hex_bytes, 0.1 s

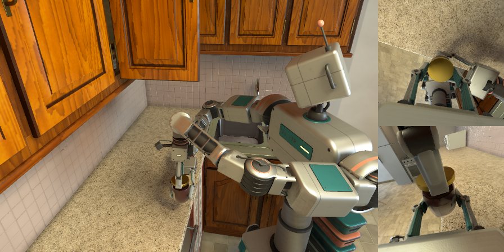R -53 792 863, -15 34 -93, -99 0 16, 71. L -55 713 871, -6 100 0, 7 0 100, 74. Camera 932, -1 47 88, 100 2 0

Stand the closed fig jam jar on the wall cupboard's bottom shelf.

8008008008008008009397E97F48418008008008DC
